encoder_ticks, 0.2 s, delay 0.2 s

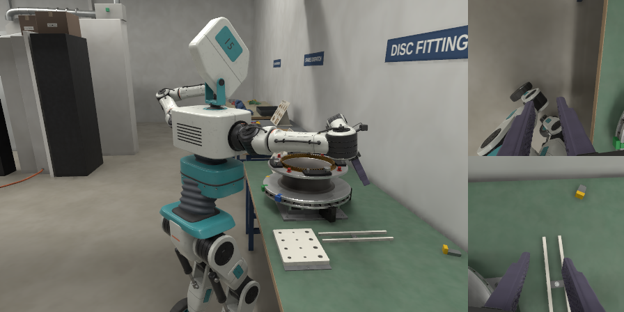R joints 127 82 -122 119 -113 90 88, 437 -488 238, 30 -39 -87, -80 -60 0, 48. L joints 138 69 -107 134 122 -98 -54, 281 261 314, 0 0 -100, 87 -49 0, 32. Torso joints 342. Base. Camera -704 -953 665, 65 71 -28, 73 -68 -1
3492,2981,657,3398,765,3076,3048,48,3622,2828,826,3577,3431,934,1434,32,342,0,0,2048

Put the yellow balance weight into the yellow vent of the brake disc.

3317,2982,659,3263,567,2915,3079,48,3621,2828,826,3576,3431,933,1434,32,341,0,0,2048
